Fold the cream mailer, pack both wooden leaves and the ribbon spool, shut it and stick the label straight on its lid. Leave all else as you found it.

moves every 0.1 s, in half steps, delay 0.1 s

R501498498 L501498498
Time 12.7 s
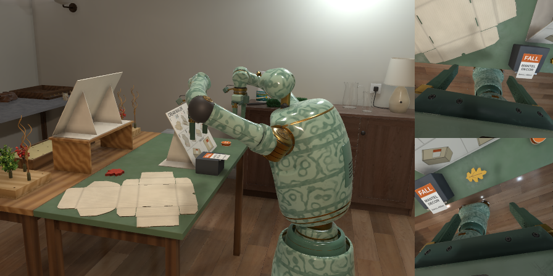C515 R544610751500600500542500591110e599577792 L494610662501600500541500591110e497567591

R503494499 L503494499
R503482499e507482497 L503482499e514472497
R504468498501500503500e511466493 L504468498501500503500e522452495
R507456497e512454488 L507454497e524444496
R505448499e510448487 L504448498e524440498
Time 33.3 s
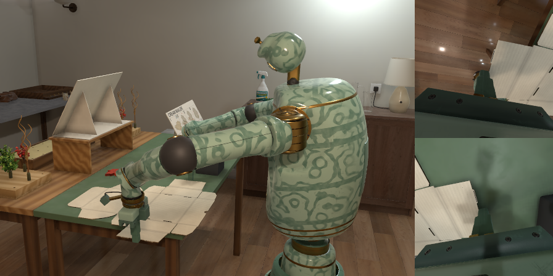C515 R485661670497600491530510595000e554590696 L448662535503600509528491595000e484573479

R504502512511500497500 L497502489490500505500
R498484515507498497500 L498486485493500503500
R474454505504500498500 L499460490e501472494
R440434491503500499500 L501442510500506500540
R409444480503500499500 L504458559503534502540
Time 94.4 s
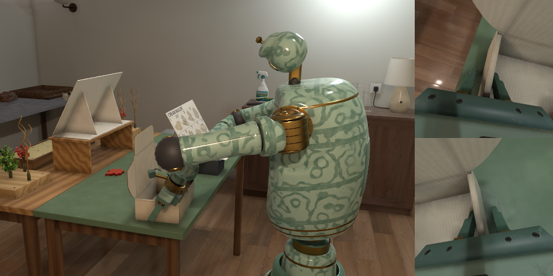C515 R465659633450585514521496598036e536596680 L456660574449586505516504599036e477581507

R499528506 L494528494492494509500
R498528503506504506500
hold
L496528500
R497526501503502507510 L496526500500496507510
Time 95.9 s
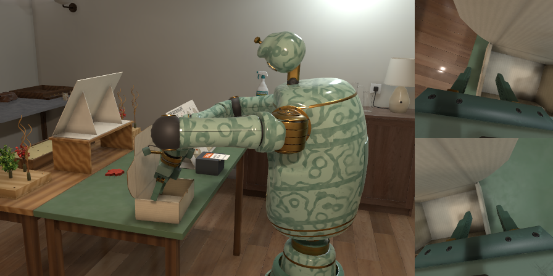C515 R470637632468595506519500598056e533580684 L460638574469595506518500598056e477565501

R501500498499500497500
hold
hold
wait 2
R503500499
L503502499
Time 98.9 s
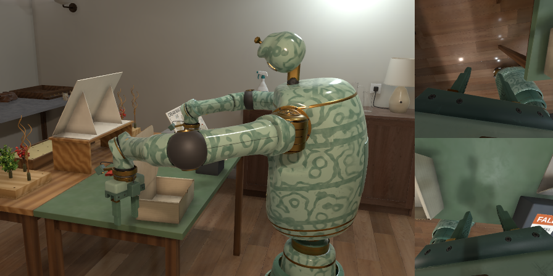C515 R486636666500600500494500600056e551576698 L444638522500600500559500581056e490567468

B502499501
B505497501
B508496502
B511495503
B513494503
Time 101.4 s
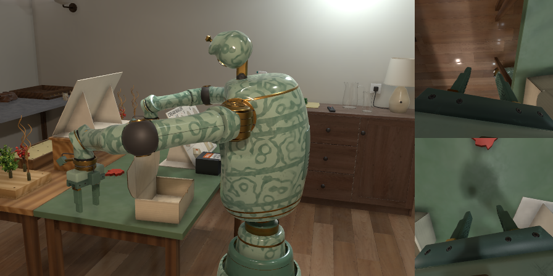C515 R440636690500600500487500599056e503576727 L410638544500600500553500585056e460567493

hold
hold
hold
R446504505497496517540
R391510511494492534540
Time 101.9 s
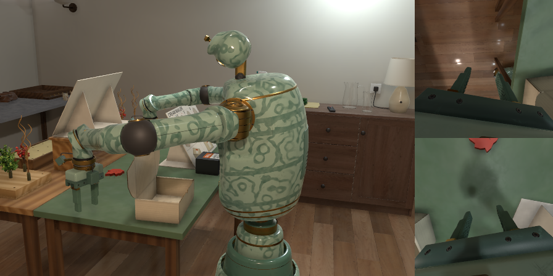C515 R438636691498600500486500599059e502576727 L409638544500600500553500585056e459567494

R373512512493490538529
R372512514493490538500
R372518514494492536500
R381528512495494532500
R426546506496496521500
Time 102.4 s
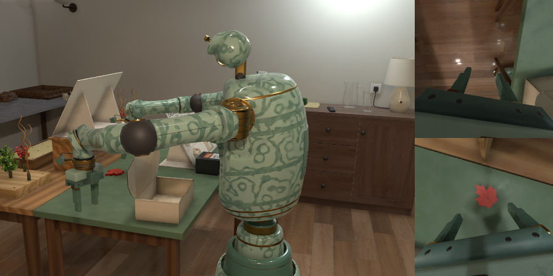C515 R400641694464593491477501597103e490586715 L409638544500600500553500585056e459567494

R477558503
R499540502
hold
hold
hold
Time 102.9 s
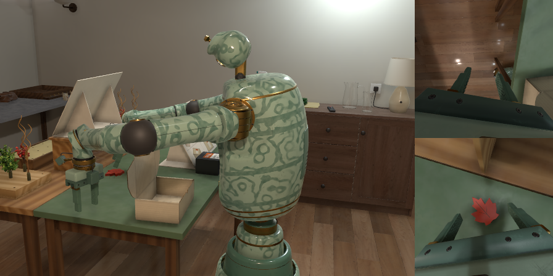C515 R397649695461591490477500597103e489591712 L409638544500600500553500585056e459567494

hold
R496520495
R492542490
R495544492
R499536497
R502524501
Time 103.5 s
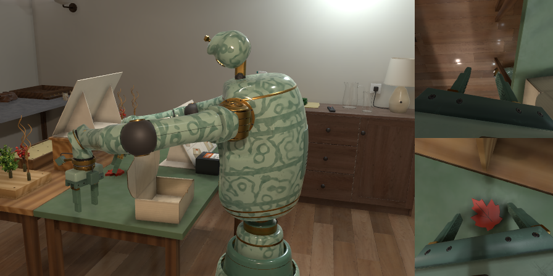C515 R395658693461591490477501597103e488595708 L409638544500600500553500585056e459567494

R503516499
hold
hold
hold
R502498501502500501460
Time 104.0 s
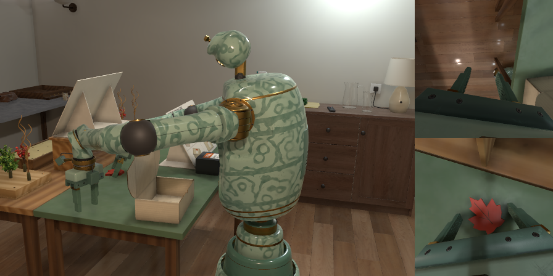C515 R396661693461591490477500597103e488596707 L409638544500600500553500585056e459567494

R500498500500500500460
R500500500500500500478
hold
hold
hold
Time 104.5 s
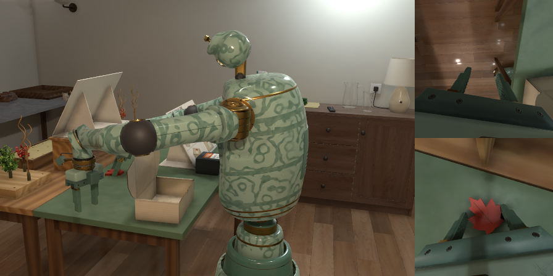C515 R395661693460591491477500597074e488596707 L409638544500600500553500585056e459567494

R503494499
R502486501
R500466500e498478511
R498436499
R500412500
R500398500
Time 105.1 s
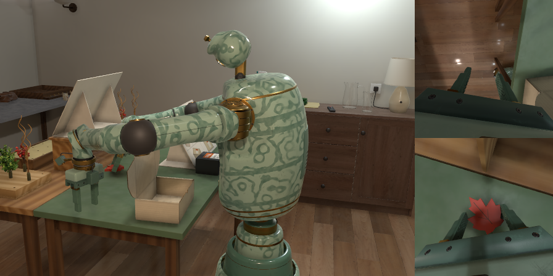C515 R395650693460591491477500597074e488590712 L409638544500600500553500585056e459567494

R500416500
R500458500
hold
hold
hold
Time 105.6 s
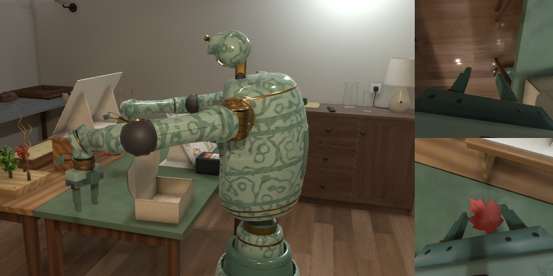C515 R395637693460591491477500597074e488585713 L409638544500600500553500585056e459567494

R536496482 L489496444
R571496464 L477496399
R583494457 L486496423
R582496458
R580500460 L498500499
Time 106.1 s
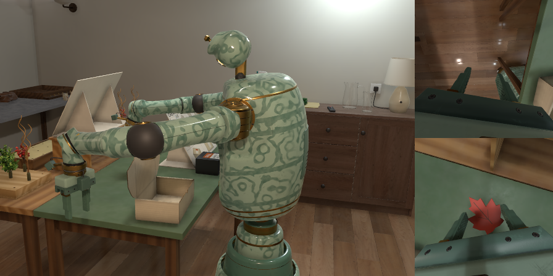C515 R407636687459591491477499597074e496585721 L406637530500600501553499585056e464568489

R577498462e535490528
R549498473
hold
R503500499
hold
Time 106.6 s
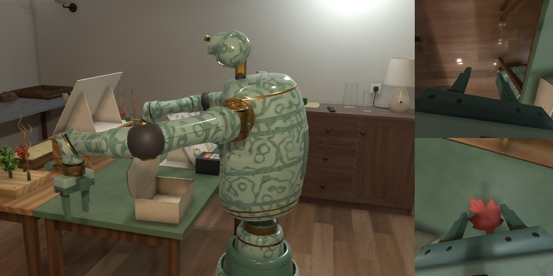C515 R422636679461591491477500597074e503584726 L406637530500600500553500585056e464568489

hold
hold
L500498500
L500496500
hold
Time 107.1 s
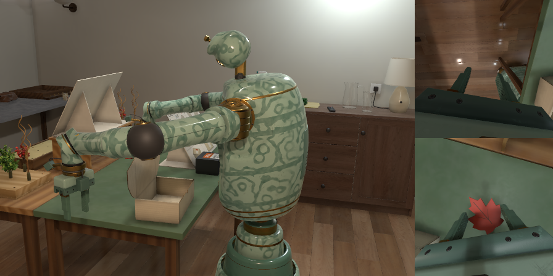C515 R422636680461591491477500597074e503584726 L406637530500600500553500585056e464568489

L502498501
hold
hold
B498497500
B492489501
B484480502
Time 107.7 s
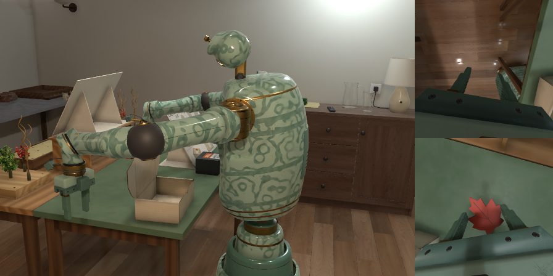C515 R423636680461592491477500597074e504584727 L406637530500600500553500585056e464568489

B479474502
B480475501
B485481501
B492490501
hold
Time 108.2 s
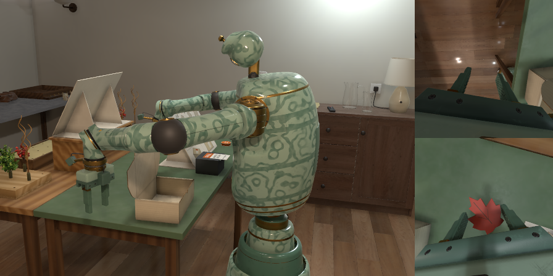C515 R435636690460591490476500597074e514584736 L419637540500600500552500585056e476568498

hold
hold
hold
R545498476500502500500
R591496450500506500500
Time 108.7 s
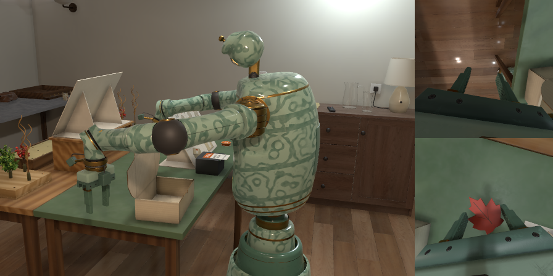C515 R436636689461591490476500597074e515584737 L419637540500600500552500585056e477568499

R608494442500506500500
R606496441500506500500
R605500439499506497500
R597498437499506497500
R562496421500506500500
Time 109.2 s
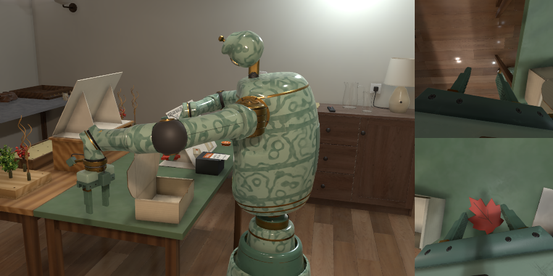C515 R464635673460591493482500598074e521584740 L419637539500600500552500585056e477568499

R528498400500506500500
R519498388500506500500
R523498385500506500500
R512496388500506500500
R496498390500506500500
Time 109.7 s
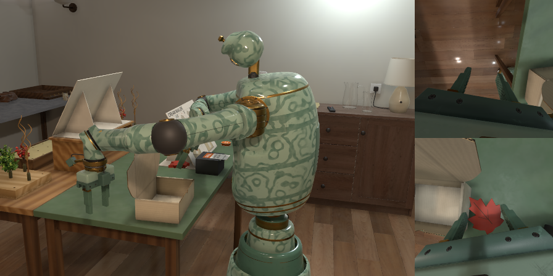C515 R473635644460591496488500599074e499587722 L419637539500600500552500585056e477568499

R482498386498506499500
R475498384497506501500
R475498384
R476498394499502502500
R484496434
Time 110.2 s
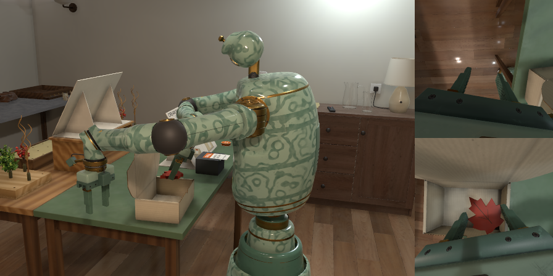C515 R467635613460592498494499600074e482585689 L419637539500600500552500585056e477568499

hold
R500498500
hold
hold
R481520505
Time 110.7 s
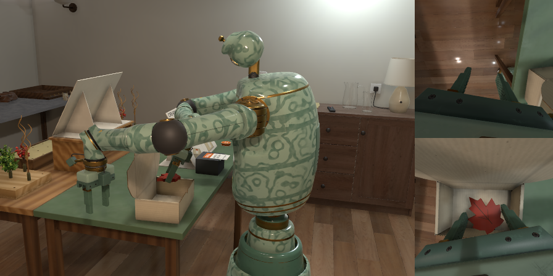C515 R466635607459591498494500600074e481585680 L419637539500600500552500585056e477568499

R463542510500502500500
R473552509e515548509
R493556503
R502560501
R502562501
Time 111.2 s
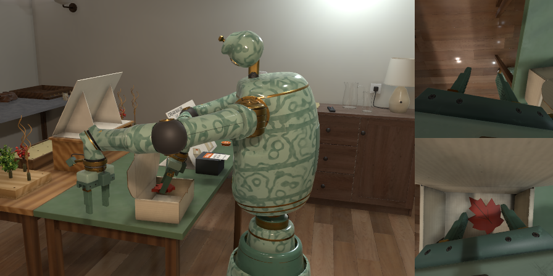C515 R461649609460591498495500600074e485596682 L419637539500600500552500585056e477568499

R502554501
R503540499
R500526500
R503516499500500500511
R502506501
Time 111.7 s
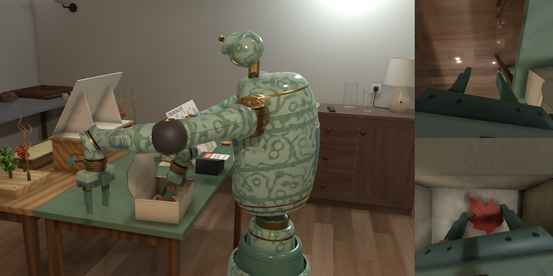C515 R461659609459591498495500600075e487602681 L419637539500600500552500585056e477568499

hold
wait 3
R500498500
R500488500
R500470500
R500444500
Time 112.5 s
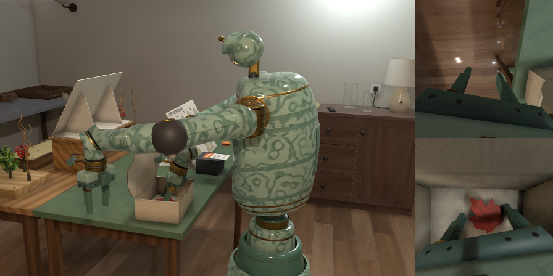C515 R461658609459591498495500600085e487601682 L419637539500600500552500585056e477568499

R500424500
R500414500
R500414500
R501446498
R503482499
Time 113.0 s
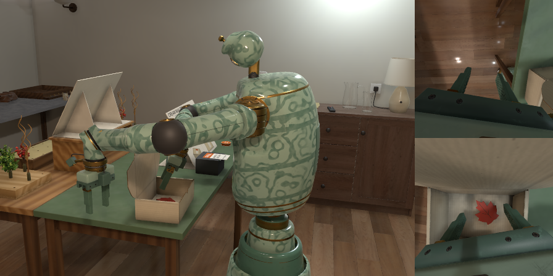C515 R461639609459591498495500600085e482590682 L419637539500600500552500585056e477568499

hold
hold
R514488553500506500500
R529476606500512500500
R535474624498514499500
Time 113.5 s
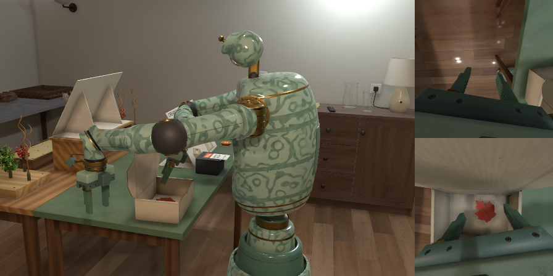C515 R462636613459591499497500600085e482587686 L419637539500600500552500585056e477568499

R535474624500514500500
R536474622501514498500e547474611
R531474622501516498500e562480610
R510476618501516498500
R488476617503514499500
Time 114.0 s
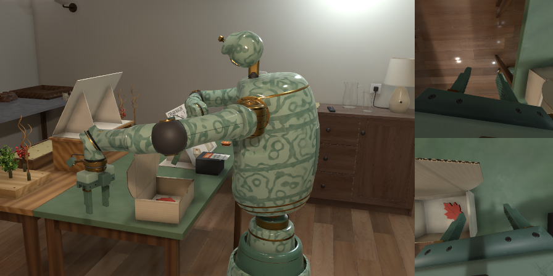C515 R471629647459591503510501600085e494579718 L419637539500600500552500585056e477568499

R482474622503514499500
R486474632501516498500
R500474643501514498500
R515476652500514500500
R533476653502514501500
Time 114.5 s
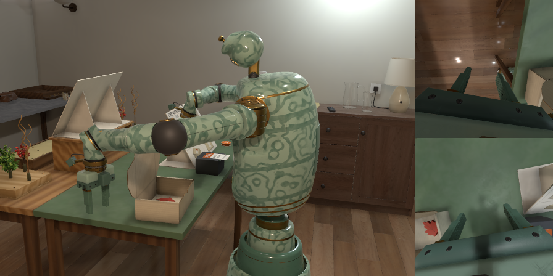C515 R468622682461592509523501597085e522574742 L419637539500600500552500585056e477568499

R551478648503514499500
R566486638501516498500
R577496628500516500500
R586508613500514500500
R590516599503514499500
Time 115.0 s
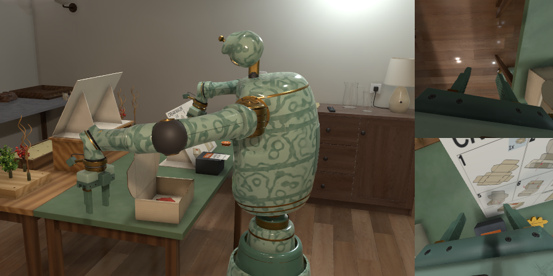C515 R482618722462591514536501593085e566567750 L419637540500600500552500585056e477568499

R583522590503514499500e609478463
R574524590500514500500e591486462
R561526600500514500500e564490468
R552526611501514498500e539494479
R547524615501514498500e525500485
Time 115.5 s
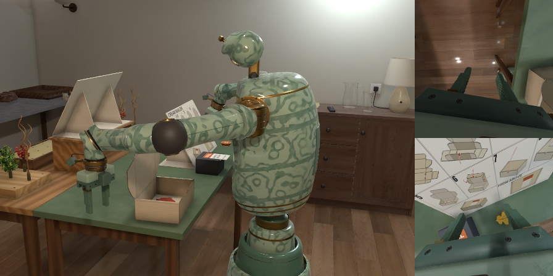C515 R504624752464591520549501587085e596561740 L419637539500600500552500585056e477568499

R545524619500514500500e514504492
R545524619500514500500e503506499
R546524617501514498500e495508504
R546526617501514498500e485512510
R543524618503514499500e478512513
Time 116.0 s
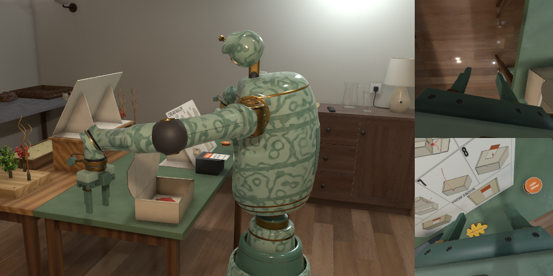C515 R517632785467592523560501580085e596563740 L419637540500600500552500585056e477568499

R543522618502514501500e468514518
R543524618500512500500e456518522
R541532614e441524527
R536540606e426524530
R522550567e431518526
